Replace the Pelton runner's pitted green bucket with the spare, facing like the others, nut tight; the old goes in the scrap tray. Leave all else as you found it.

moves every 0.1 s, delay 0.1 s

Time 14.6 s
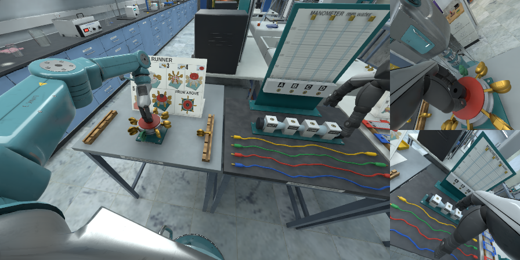C547 R590549315500600500534500594096t515488623i521606624m504606625e628525239 L449594365500600500464499593029t514477624i521431625m504433624e426534325

L500500499500438500500t503485496i500511497m500503499e440497471
L500500499500438499500
L500500499500438499500e446493462
L500500498500440499500t504484497i499509498
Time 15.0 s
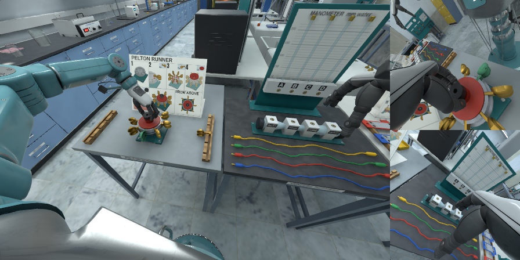C547 R590549315500600500534500594096t515488623i521606624m504606625e628525239 L449594366499600500405499530029t513477624i522432625m504434624e403533315

L500500498501447499500
L501500498501453499500
L501500498500457499500
L501501498500460499500t506485496i499510497
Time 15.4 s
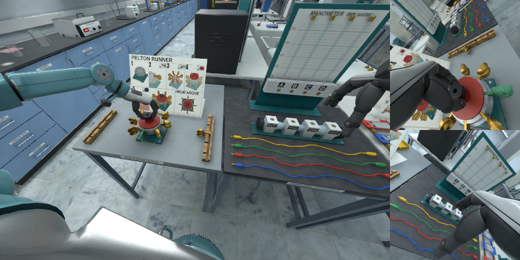C547 R590549315500600500534500594096t515488623i521606624m504606625e628525239 L449594366499600499413499450029t513476624i521432625m504433624e386531300

L502501498501462500500
L502501498501463500500
L503500498500462500500
L503500498500460500500
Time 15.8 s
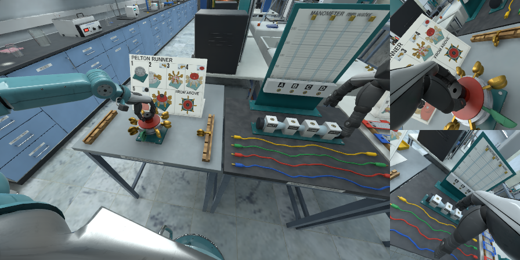C547 R590549315500600500534500594096t515488623i521606624m504606625e628525239 L449594365500600499452499412029t514476624i521431625m504433624e384531297

L503500499501457500500e511495514
L503500499501450501500
L503499499501443501500
L503499500501439501500e540492538
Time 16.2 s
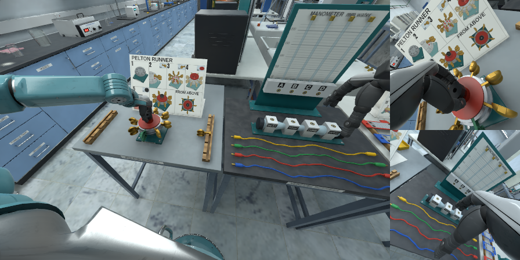C547 R590549315500600500534500594096t515488623i521606624m504606625e628525240 L449595365500600499511499401028t515475624i521431625m504433624e388530302

L503499500501438501500
L503499501501438501500e550496535
L502499501500438501500
L502499501500438502500e545503523
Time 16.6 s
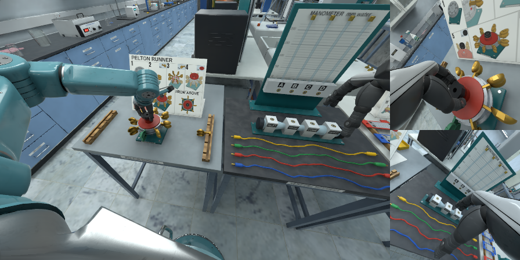C547 R590549315500600500534500594096t515488623i521606624m504606625e628524240 L449594365501600500584499446028t515475624i521431625m504433624e405528316

L502500501499439502500e546495519
L501499501500438501500e543490515
L501499501501441501500t502490498i500509498e535493510
L501499501500457501500t500497500i500503500m500501500
